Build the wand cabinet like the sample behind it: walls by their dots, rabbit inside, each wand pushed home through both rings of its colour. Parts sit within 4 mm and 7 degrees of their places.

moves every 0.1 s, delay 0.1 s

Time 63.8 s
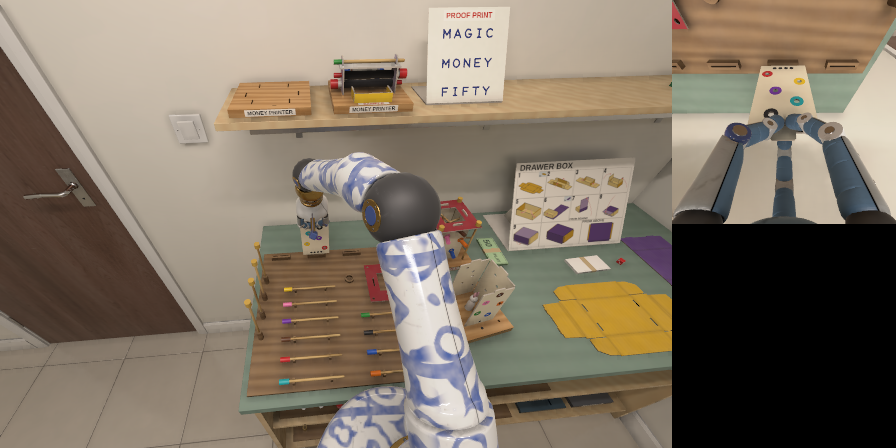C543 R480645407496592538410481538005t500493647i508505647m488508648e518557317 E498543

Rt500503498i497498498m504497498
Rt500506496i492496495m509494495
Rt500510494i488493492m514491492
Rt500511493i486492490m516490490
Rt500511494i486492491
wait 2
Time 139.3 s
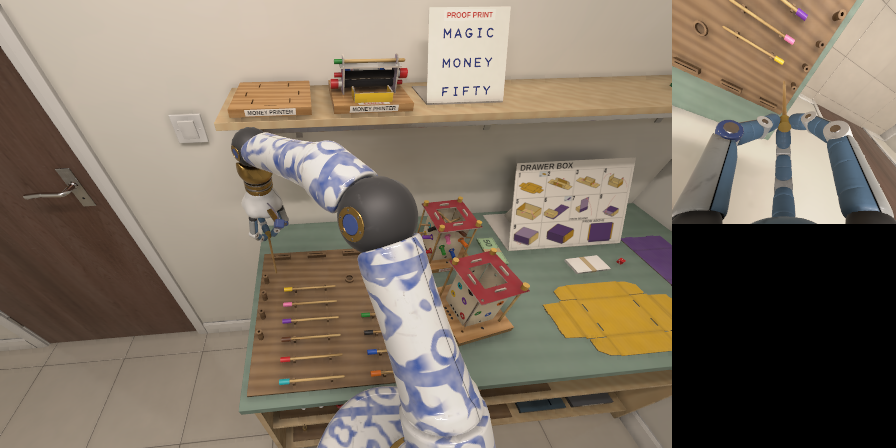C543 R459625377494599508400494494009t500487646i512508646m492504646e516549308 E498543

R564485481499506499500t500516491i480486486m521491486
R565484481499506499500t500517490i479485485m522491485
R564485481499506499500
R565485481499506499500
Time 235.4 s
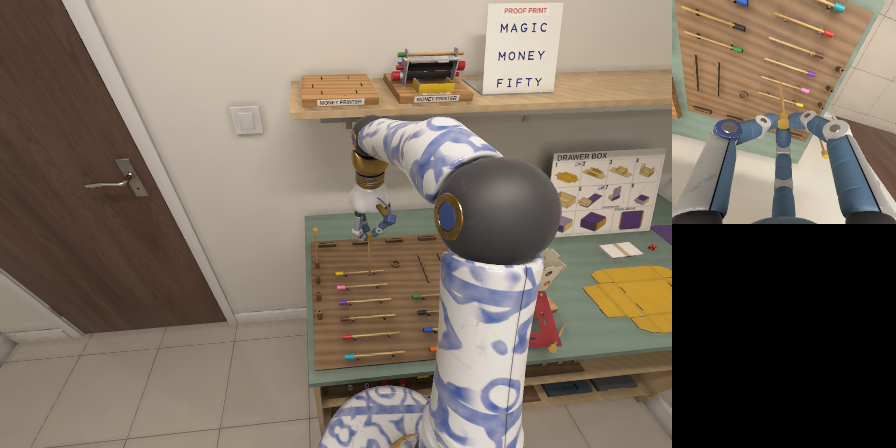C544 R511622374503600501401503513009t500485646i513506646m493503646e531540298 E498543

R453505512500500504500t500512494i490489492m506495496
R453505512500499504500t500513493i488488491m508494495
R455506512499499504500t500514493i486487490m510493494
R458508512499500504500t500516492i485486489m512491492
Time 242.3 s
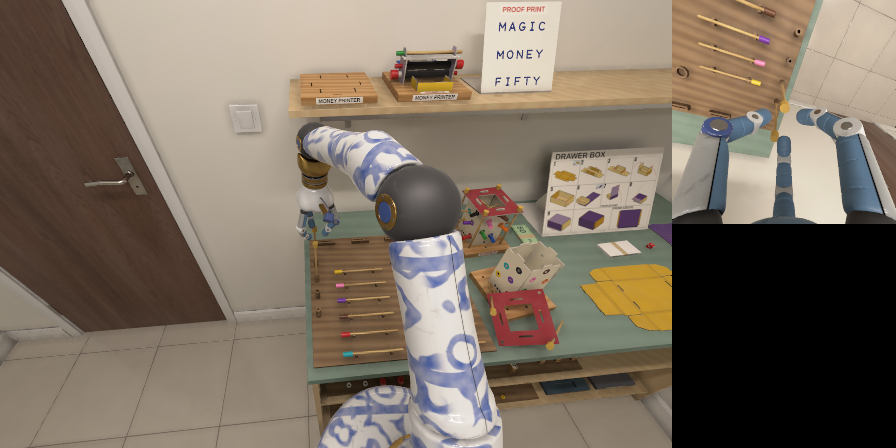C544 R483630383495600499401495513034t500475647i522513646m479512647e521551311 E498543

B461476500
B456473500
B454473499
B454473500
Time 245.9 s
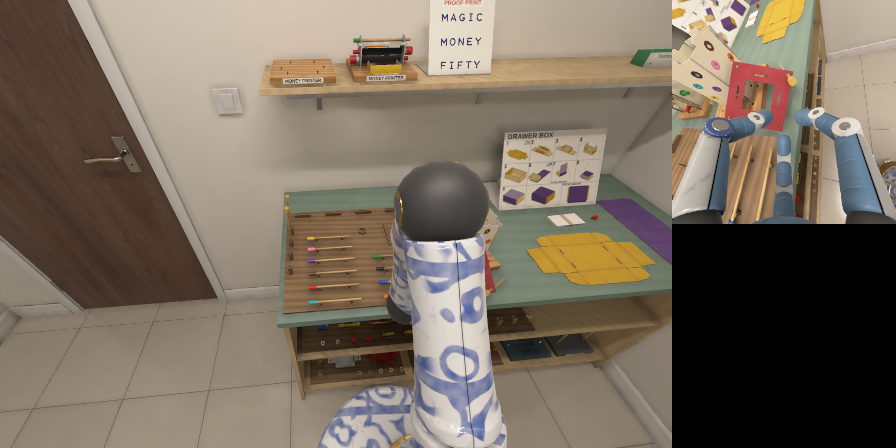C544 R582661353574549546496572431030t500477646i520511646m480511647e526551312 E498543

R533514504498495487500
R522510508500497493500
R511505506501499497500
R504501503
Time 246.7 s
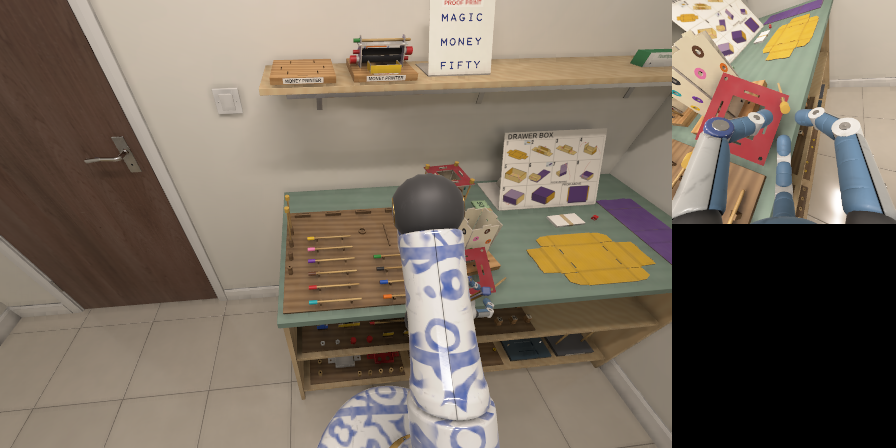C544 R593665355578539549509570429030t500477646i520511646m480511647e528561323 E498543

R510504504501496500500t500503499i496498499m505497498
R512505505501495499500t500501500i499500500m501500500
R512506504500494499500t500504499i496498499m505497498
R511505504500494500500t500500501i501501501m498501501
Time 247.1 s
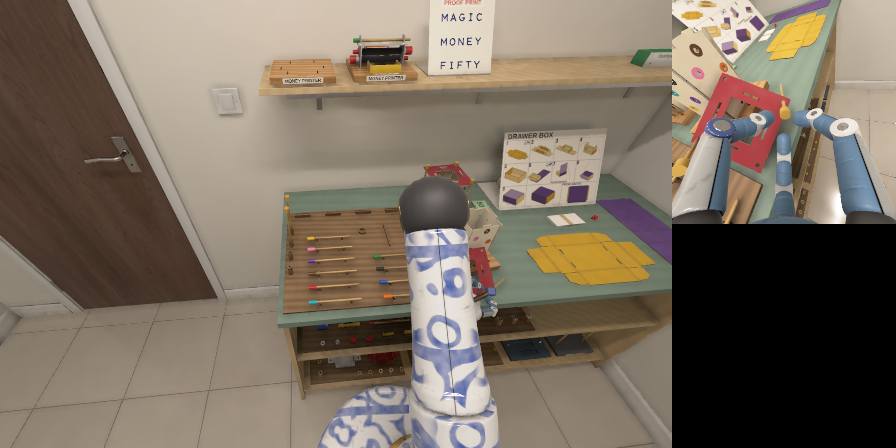C544 R597667357575538555515570431025t500479646i518510646m483510646e533564325 E498543

R510504504501495500500
R506502503
R502501501t500499500
hold
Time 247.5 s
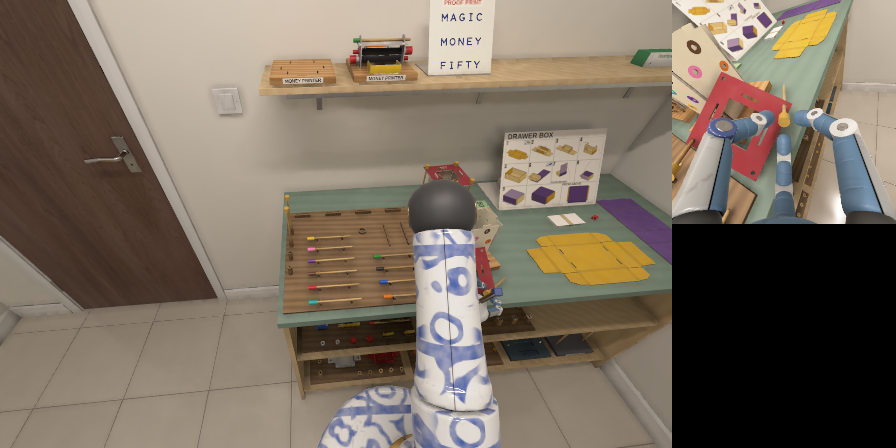C544 R600669359572538558518571432027t500479647i519511647m481511647e536566327 E498543

hold
R503501502
R506503504
R507504505
R507504505
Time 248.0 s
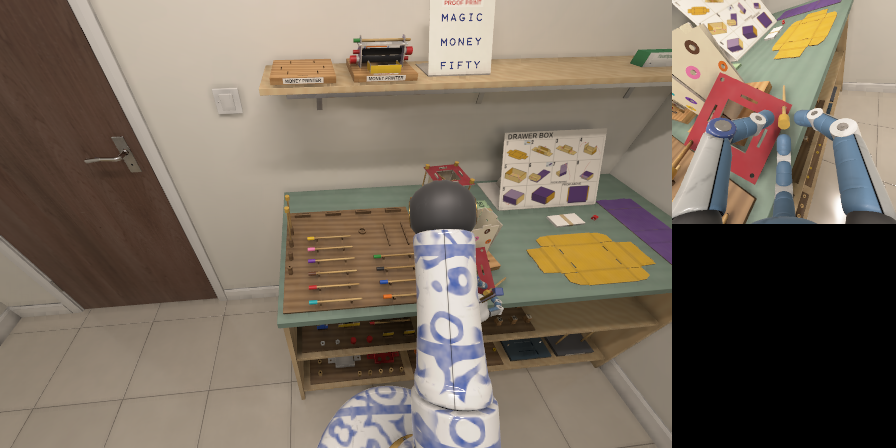C544 R602670360572538558518571432027t500478647i519511647m481511647e537568328 E498543

R504502503499499500500
R501500501
R500499500500500500500
Rt500503500i498499500m502499500
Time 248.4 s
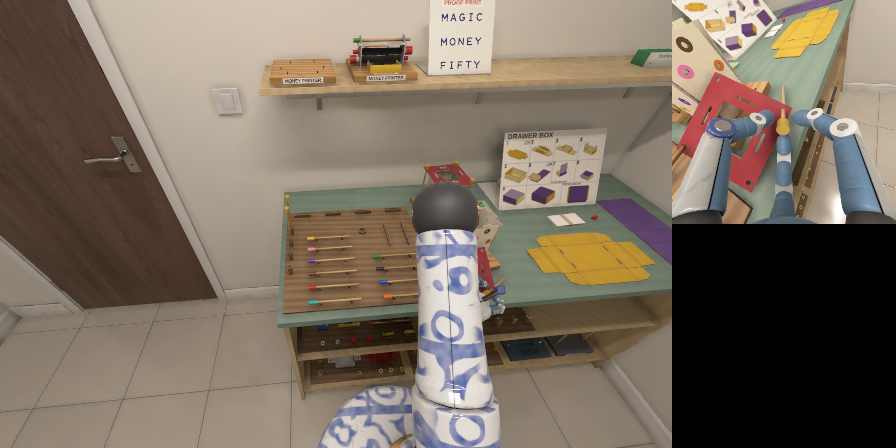C543 R603670361572538558518570431027t500478647i519511647m481511647e538568328 E498543

Rt500505500i496497500m504498500
Rt500505500m504497500
Rt500505500i496497500m504497500
Rt500505500i495498500m505497500
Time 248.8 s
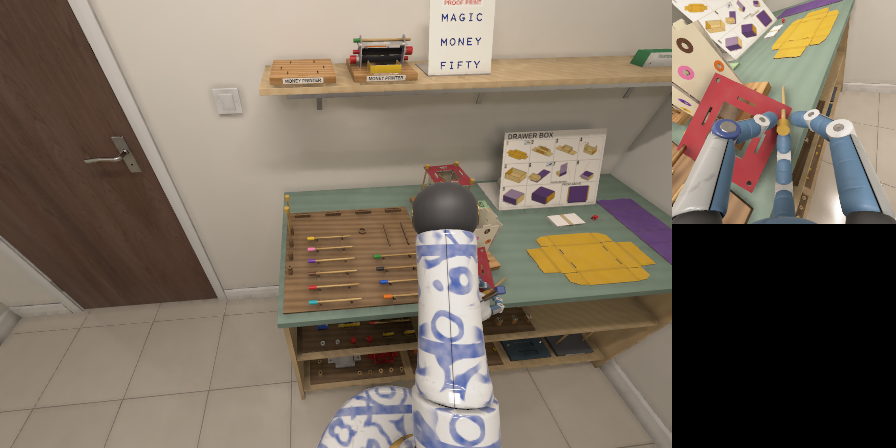C544 R603670361572538558518571432018t500484647i515508647m485508647e538568328 E498543

Rt500505500i495498500m505498500
Rt500505500i495498500m505498500
Rt500502499i497498498m503498498
Rt500506497i492495495m508495495
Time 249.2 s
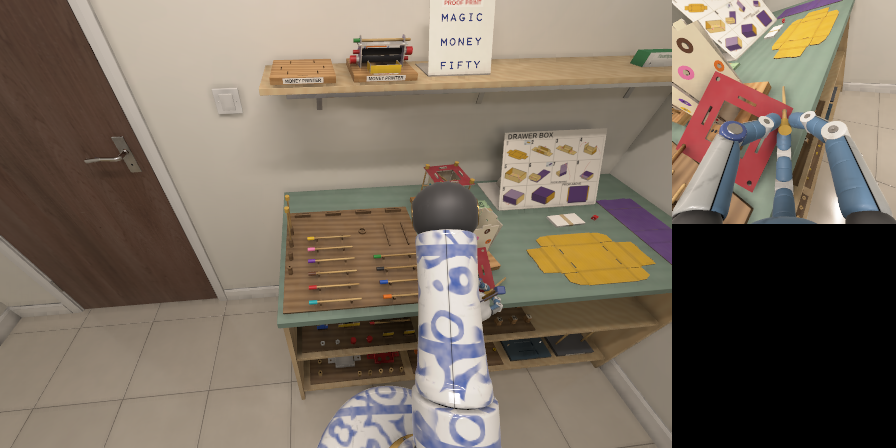C544 R603670361572538558518571432012t500487648i513507648m488507648e538568328 E498543

Rt500510494i487492491m513492491
Rt500511494i486492492m514492492
hold
hold
R497497498500501502500
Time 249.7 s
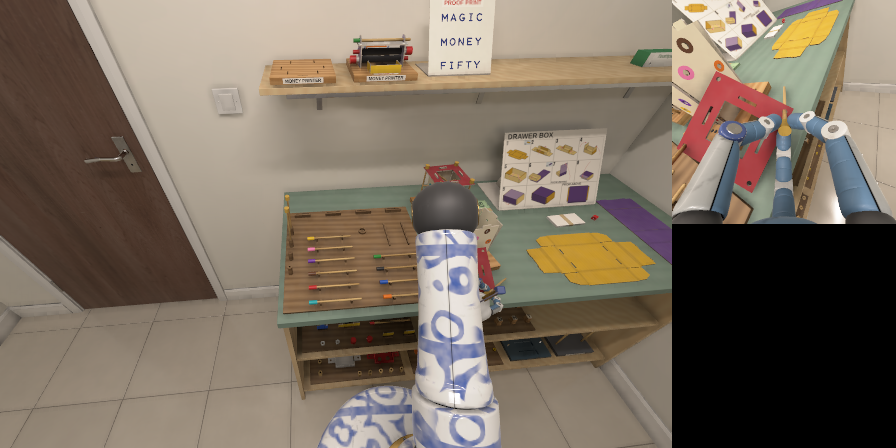C544 R603670361572538558518571432010t500488646i512506646m488506646e538568328 E498543

R495495497499503503500
R494494497499504504500
R495493498499503504500
R495493498499503504500
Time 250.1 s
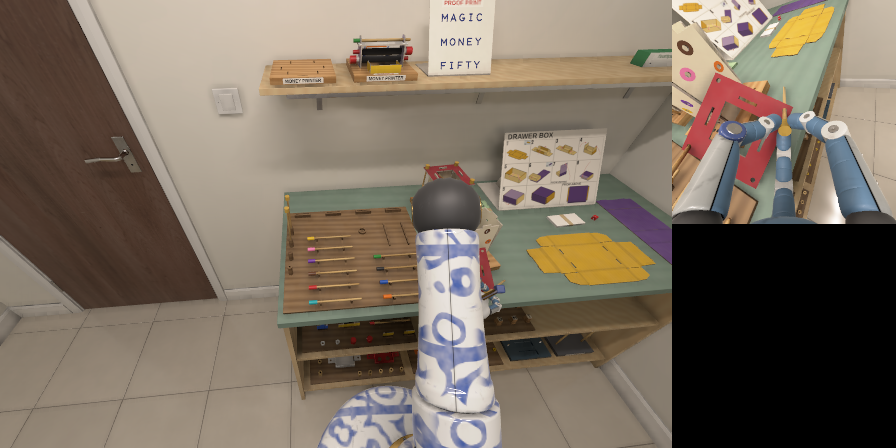C544 R601669360572542555512571430010t500488646i512506646m488506646e536562324 E498543

R495493498499504504500
R495493499499505505500
R496493500499504505500
R497493501499504505500
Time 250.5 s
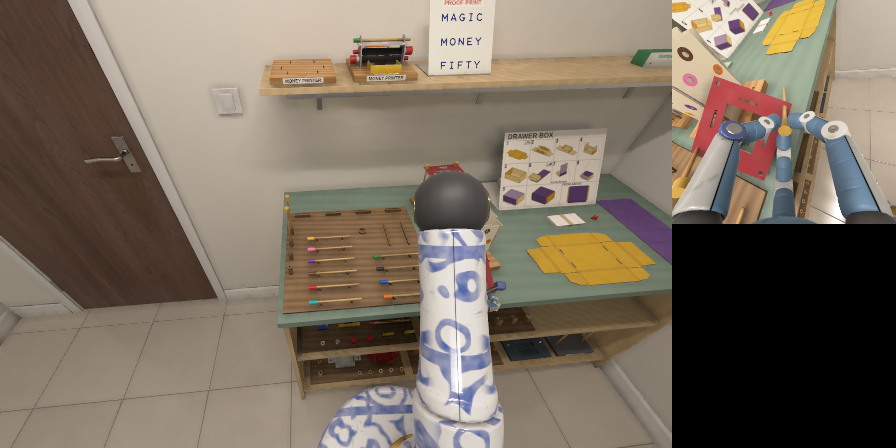C544 R599666359572548550503570429010t500488646i512506646m488506646e535557319 E498543

R497493501499505505500
R497493501499505505500
R497493501498505505500
R497494501498505505500
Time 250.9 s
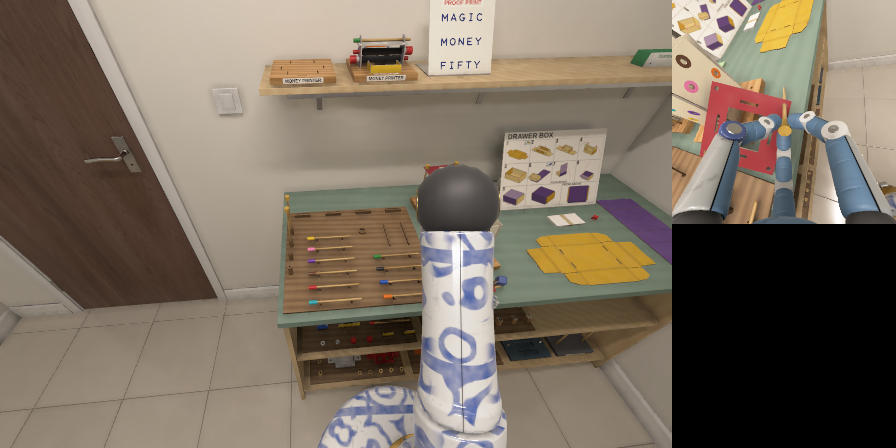C544 R597663359572554545493569428010t500488646i512506646m488506646e533552314 E498543

R497494502499505505500
R497494502499505504500
R497493502498505504500
R497493501498505504500
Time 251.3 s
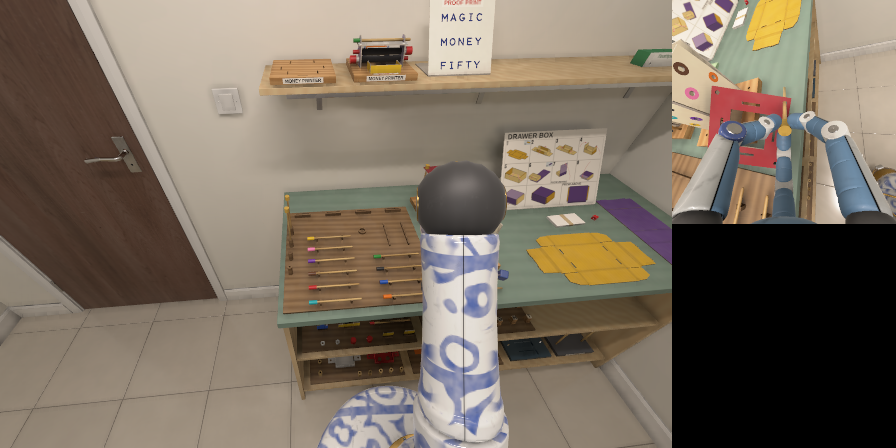C544 R596661360571560538483567427010t500488646i512506646m488506646e531548310 E498543

R497494501499505505500
R497494500500505506500
R498493500500504506500
R498493499500503506500i486494492
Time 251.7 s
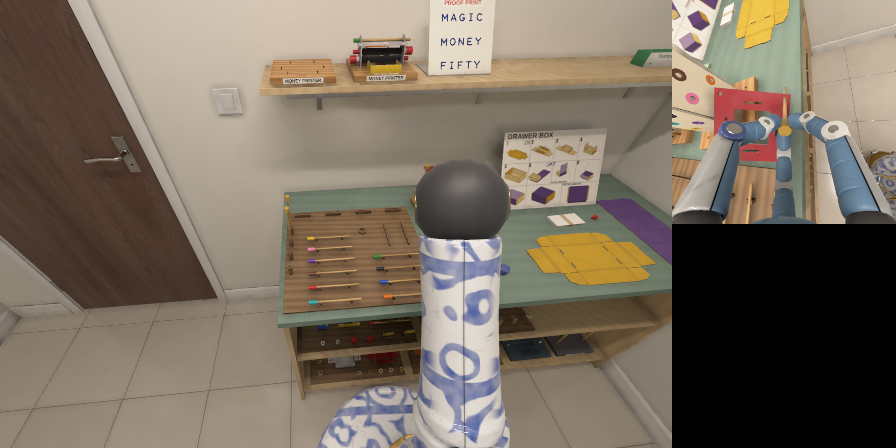C544 R594658360568566533473564428010t500488646i512506646m488506646e531545306 E498543

R498494497500503506500
R498494497501502506500
R499495497501502505500
R500496498
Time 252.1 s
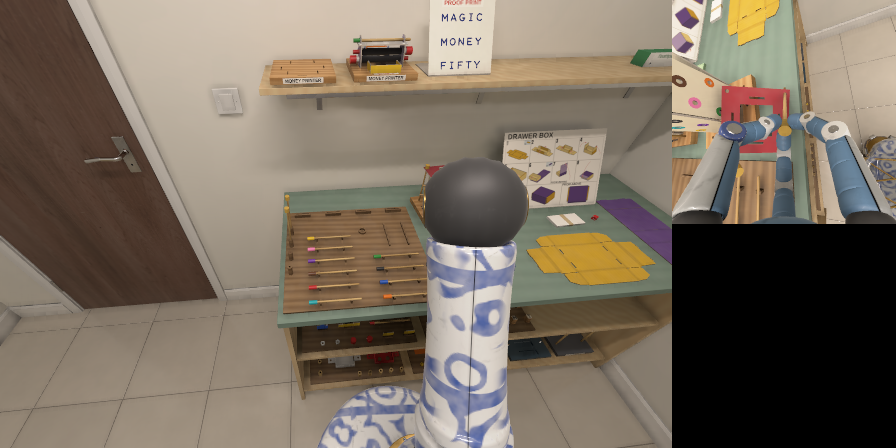C544 R593656359563571531465562430010t500488646i511507646m488506646e532542301 E498543

hold
hold
hold
R502498499501501503500
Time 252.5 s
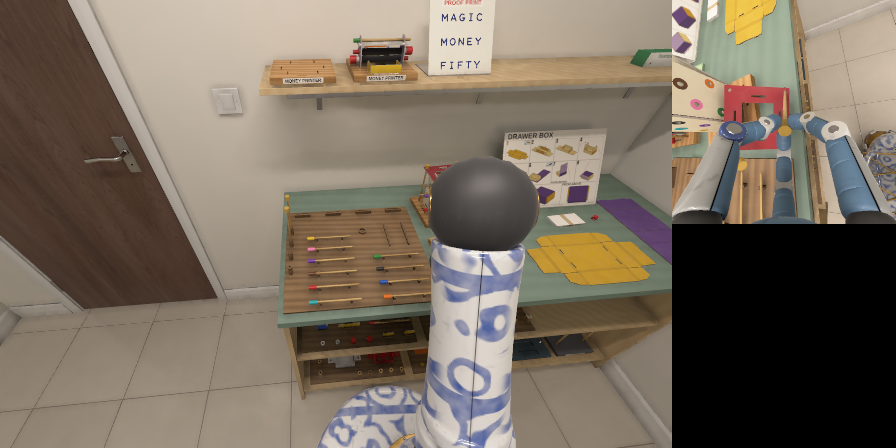C544 R593655359562572530463561430010t500488646i511507646m488506646e532542301 E498543

R503496499501502505500
R505495499501503506500
R504495499502503506500
R504495499502502506500
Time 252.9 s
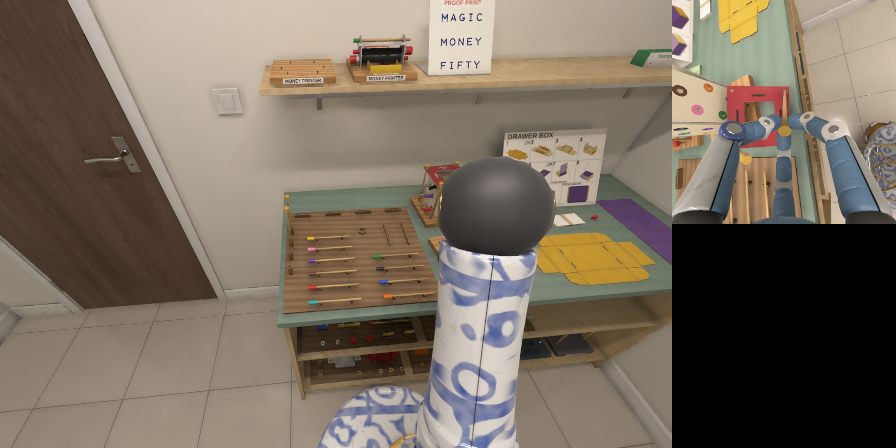C544 R595653358557576530456560433010t500488646i511507646m488506646e534540298 E498543

R504495498502502506500
R504496499501503506500
R504495499501503506500
R504495498501502506500
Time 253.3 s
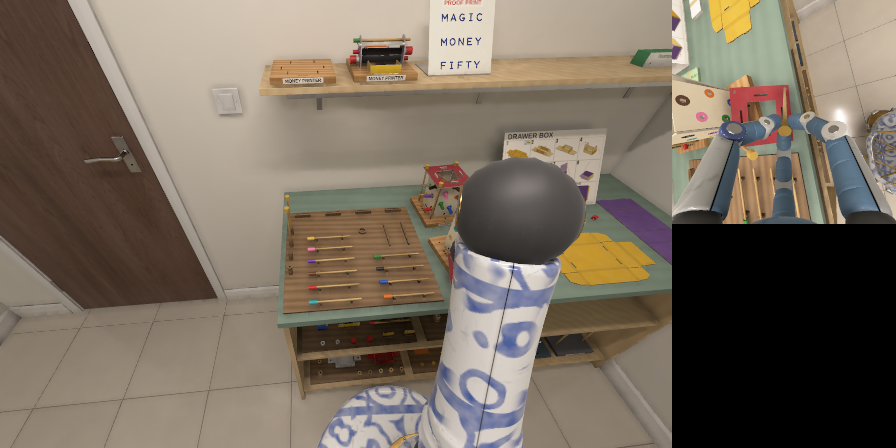C544 R596652358551581529448557436010t500488646i511507646m488506646e538539294 E498543

R504495498501503506500
R505496498501503505500
R504496498501503505500
R504496499501504506500
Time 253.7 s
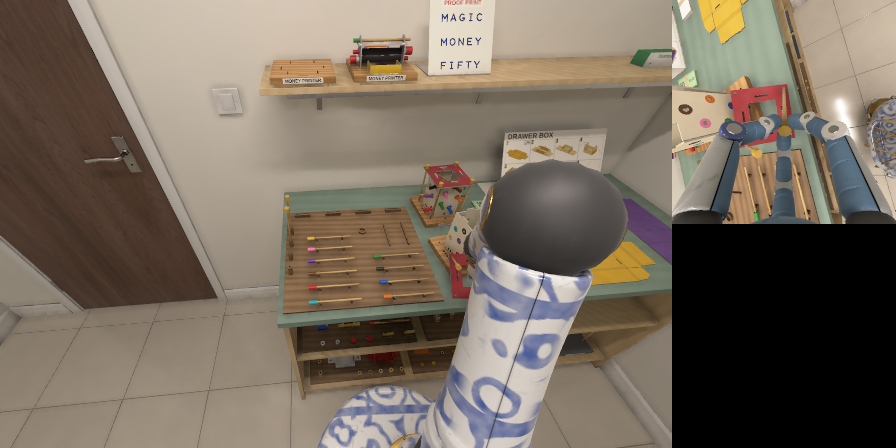C544 R598650357546584529441553439010t500488646i511507646m488506646e542537291 E498543

R504496499501505506500
R504497499501505506500
R504497499501505505500
R504497499501504505500
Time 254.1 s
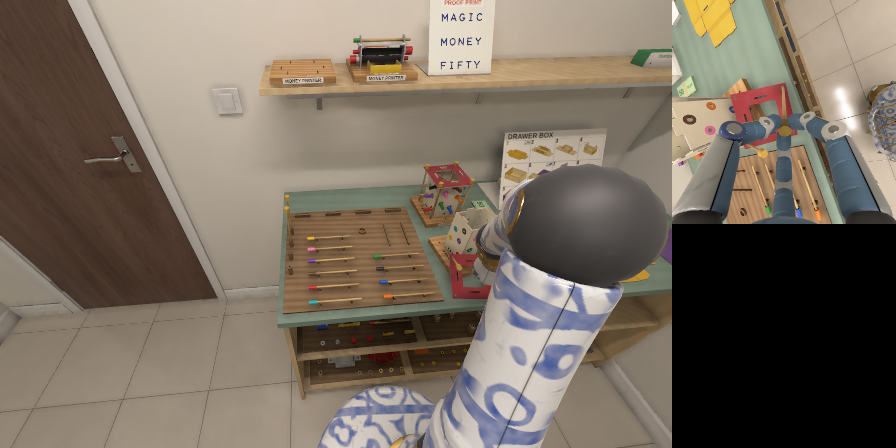C543 R600648357541587527432549445010t500489646i511507646m488507646e546537289 E498543

R504497500501504505500
R505498500500505505500
R505498500500505506500
R505498501501504506500
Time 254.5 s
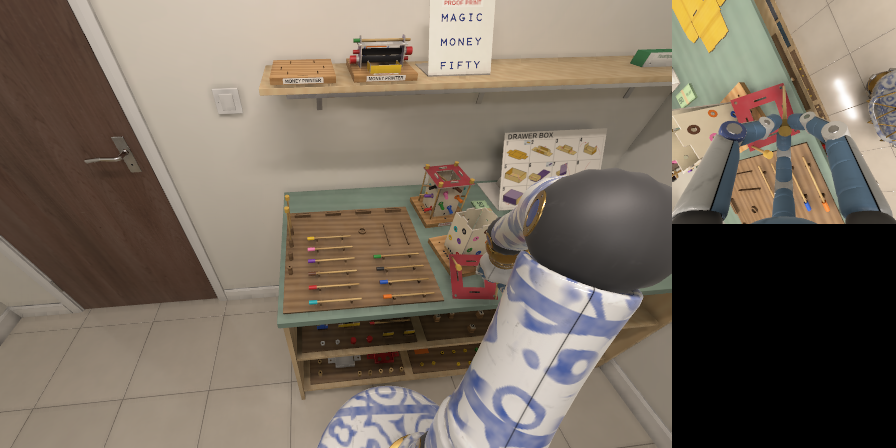C544 R601647357536590525425544450010t500489646i511507646m488507646e550537287 E498543

R505497500501504505500
R503495500500503504500
R500492500500503503500
R499491499
